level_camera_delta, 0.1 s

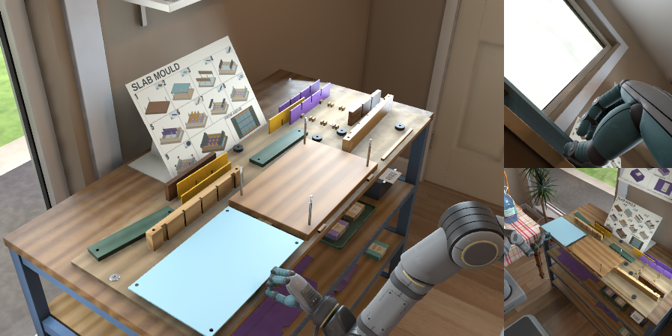R 26 832 814, -76 32 56, -26 -95 19, 5, tips 13 13 104, 17 29 90, 4 32 89. Base. Camera 879, 0 56 83, 100 1 0

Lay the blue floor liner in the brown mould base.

R484502512500500500501t499500500i500500500m500500500
